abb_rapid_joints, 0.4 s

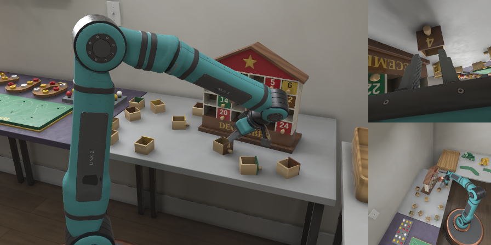R joints 40 3 115 39 81 -124, 555 -241 77, 22 62 -75, -94 33 -1, 30. Base. Camera -515 -685 671, 77 47 -43, 52 -85 1
MoveAbsJ [40.5,3.2,115.4,38.6,80.8,-124.3], vmax, fine, tool0;
g_MoveTo 29.7;
Set_base [0.0,0.0,0.0];

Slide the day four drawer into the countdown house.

MoveAbsJ [40.3,5.0,113.4,35.8,84.7,-129.0], vmax, fine, tool0;
Set_base [-0.1,-0.2,0.0];
